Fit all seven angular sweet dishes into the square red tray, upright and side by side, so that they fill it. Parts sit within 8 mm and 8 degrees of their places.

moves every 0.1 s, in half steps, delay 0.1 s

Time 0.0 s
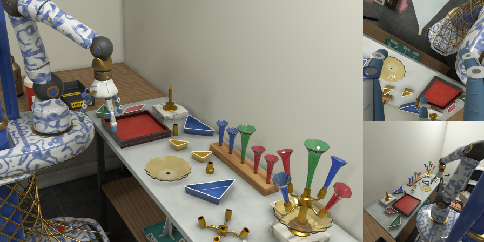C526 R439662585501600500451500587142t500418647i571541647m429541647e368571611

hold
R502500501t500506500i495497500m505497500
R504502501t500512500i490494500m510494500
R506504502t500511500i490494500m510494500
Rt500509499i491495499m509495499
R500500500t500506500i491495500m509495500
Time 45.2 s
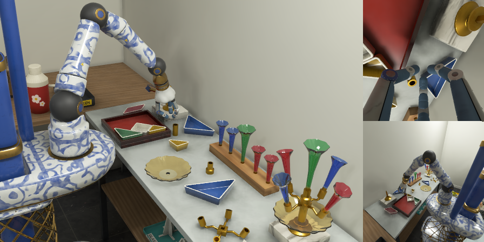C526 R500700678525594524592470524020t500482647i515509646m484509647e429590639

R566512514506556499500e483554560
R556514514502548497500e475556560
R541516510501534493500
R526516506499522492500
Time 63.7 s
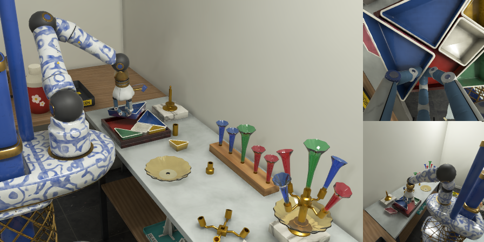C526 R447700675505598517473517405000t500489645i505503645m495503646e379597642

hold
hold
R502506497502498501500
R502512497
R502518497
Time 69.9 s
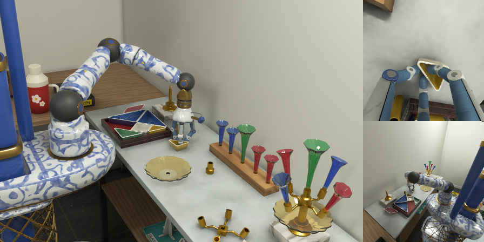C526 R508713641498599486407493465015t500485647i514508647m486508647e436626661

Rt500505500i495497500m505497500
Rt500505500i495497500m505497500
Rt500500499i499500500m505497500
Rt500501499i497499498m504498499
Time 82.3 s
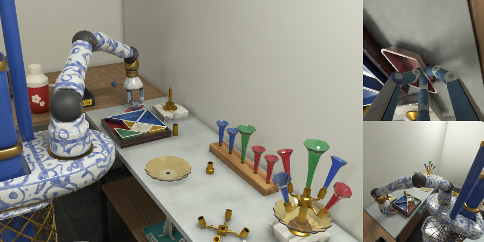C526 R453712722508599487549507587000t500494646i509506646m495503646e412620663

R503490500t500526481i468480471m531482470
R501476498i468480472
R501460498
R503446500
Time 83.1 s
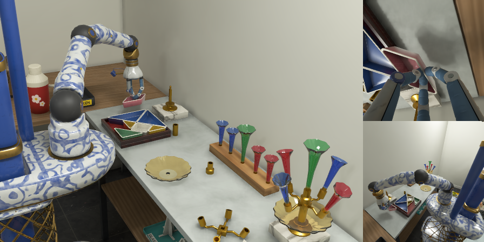C526 R453697722508599488549507587000t500495646i509506646m495503646e412612660

hold
hold
R501502498
hold
hold
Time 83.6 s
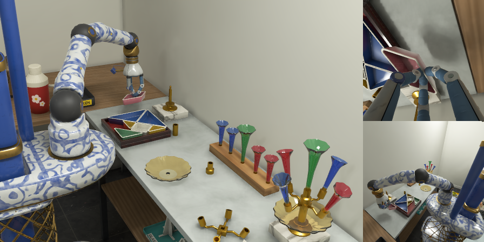C526 R453696722508599487549507587000t500495646i509506646m495503646e412612660

R499502489500492503500
R495502478500482503500
R488502460500468503500
R481502444500454503500e462450467
R476500427502444504500e462438454
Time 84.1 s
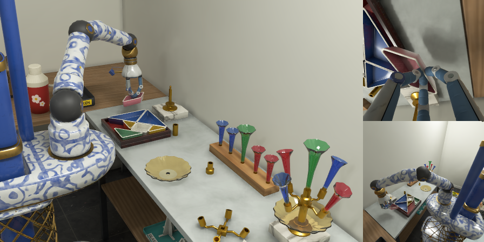C526 R451696715508599489532508595000t500495646i509506646m495503646e408603654

R474502420502436504500
R472502416500432503500
R471502415499432502500
R472504416497432500500
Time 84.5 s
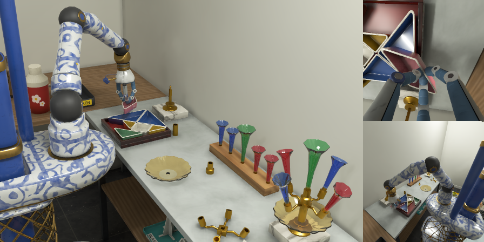C526 R445696701510599495490506599000t500495646i509506646m495503646e406591643

R473506415497430500500
R472506416497432500500
R472506416498434499500
R476508424497440498500
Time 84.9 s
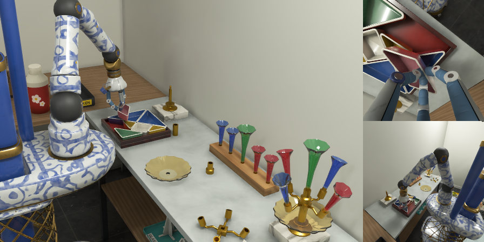C526 R438697680512599501437507577000t500495646i509506646m495503646e407578624

R482508437497448498500
R487506456497464498500
R493504471498478499500
R498502486497488500500
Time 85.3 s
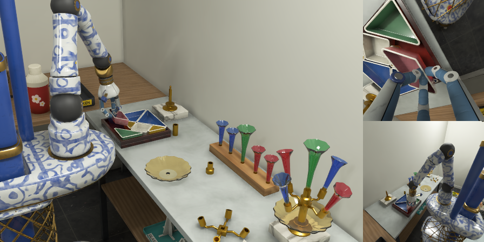C526 R433699668514599504415510552000t500495646i509506646m495503646e408574616

hold
hold
hold
R503508500502500501500
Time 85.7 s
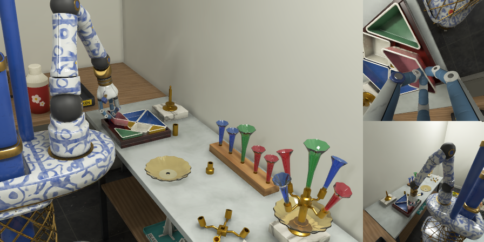C526 R433699667514599504413510548000t500495646i509506646m495503646e408574616

R502514501
R502522501502500501500
R502530501503500502500
R502534501
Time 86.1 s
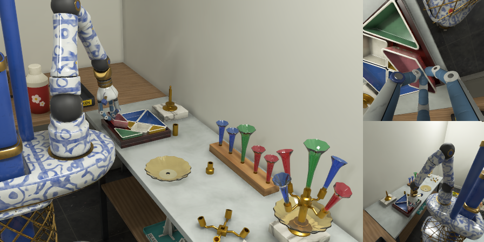C526 R433702668513599505413509548000t500495646i509506646m495503646e409575619

R503532500
R501522498
R501512498500502500500
Re480508512
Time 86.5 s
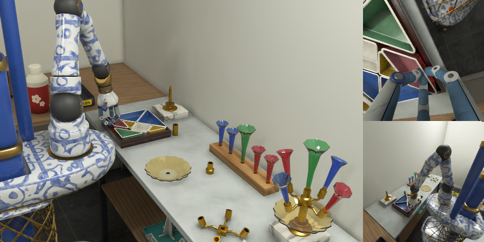C526 R432708668513599506413508549000t500495646i509506646m495503646e409577624

hold
hold
hold
Rt500514492i482489488m517490487
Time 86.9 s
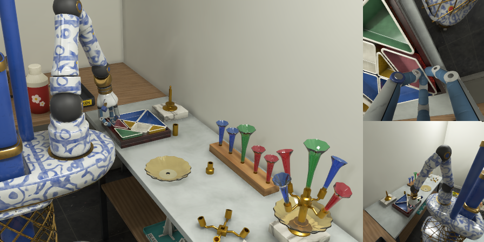C526 R432708668513599505413509549000t500495646i509506646m495503646e408577624

R504504498t500501500i499500500m501500500
Rt500499500i501500500m499500500
Rt500499499i501500500m500501500
R503504500t500499499i502501500m500501499
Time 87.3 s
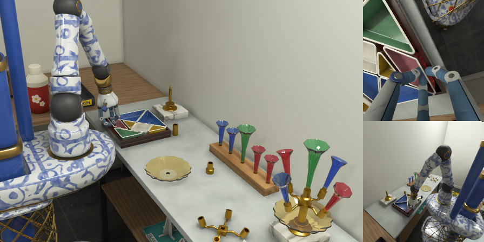C526 R433708668513599506413508549003t500492647i509507646m492503647e408577624

Rt500498499i503501500m499502499
Rt500492499i508504500m493506499
Rt500491500i509504501m492506500
Ri510504502
Rt500498501i509504502m498502501
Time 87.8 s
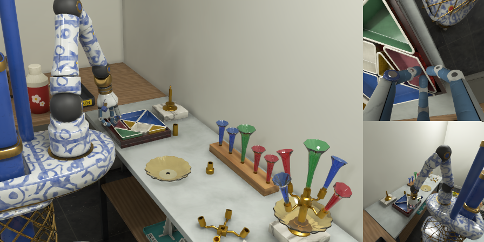C526 R433708668513599505413509549017t500484646i514509645m486508646e408577624

R503498500i508503503m500500501
R504492498i508503502
R504480498i505502502m501499500
R503466500i498499500
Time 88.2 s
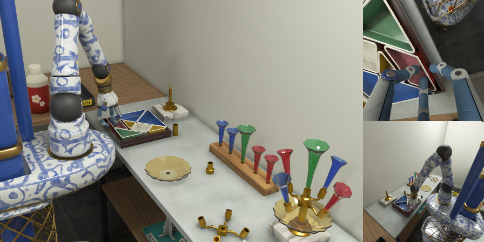C526 R433707668513599506413509549023t500483647i521511647m485509647e408577623

R503452500502500501500t500493500i501502500m494503500
R503440500505498504500t500487500i506504499m489506500
R506430499506498505500t500483500i511507500m485509500
R506424499509500505500t500486500i510506500m487508500
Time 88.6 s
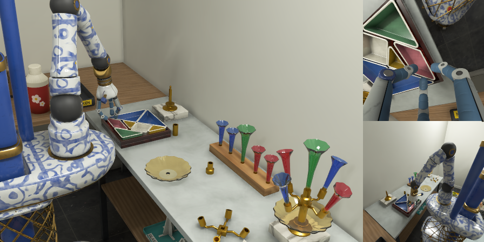C526 R432696668512599507413507549032t500476647i523513647m481511647e409573613

R506428499511500506500
R504438498509500507500
R504452501508500506500
R504468501505498504500
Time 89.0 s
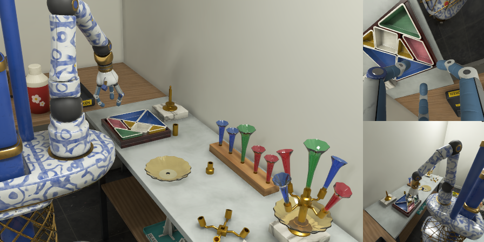C526 R433681668507599515413499549059t500463647i533519647m468519647e411569596

R504482498503498502500
R503494500502500501500
hold
hold
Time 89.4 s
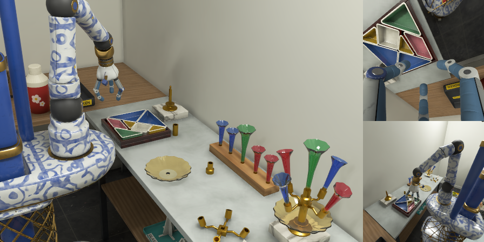C526 R433675668505598518413496548060t500462647i533519647m468519647e412568591

hold
hold
hold
hold
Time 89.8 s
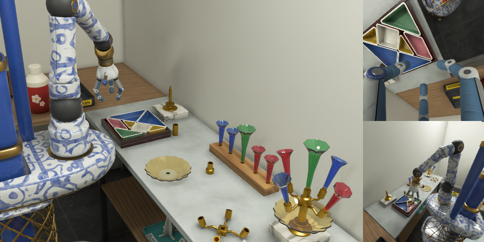C526 R432675668506598517413496548060t500462647i533519647m468519647e412568591

hold
hold
hold
hold
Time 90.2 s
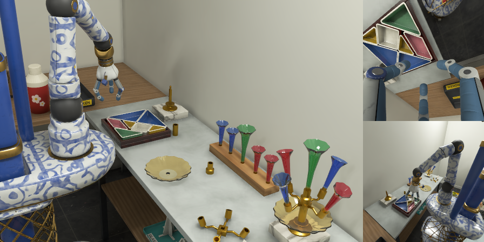C526 R432675668506598517413496548060t500462647i533519647m468519647e412568591

done
